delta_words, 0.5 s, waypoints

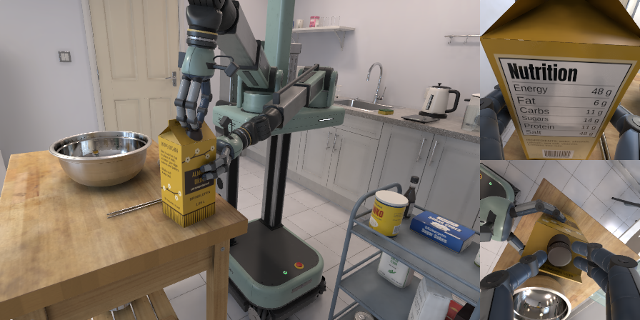R -91 138 600, -10 99 3, -30 0 -95, 33, tips 0 -26 145, 12 23 146, -12 25 147. L -101 257 630, -69 23 -69, -71 0 71, 88, tips 0 54 146, 12 -51 147, -12 -51 147. Camera 386, 2 36 93, 100 -5 0

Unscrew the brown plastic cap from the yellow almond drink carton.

R down 1 near 1 cw 34 open 3t500499500i500502500m500500500 L down 2 near 2 tipaway 0 close 15t500466497i500530497m500530497
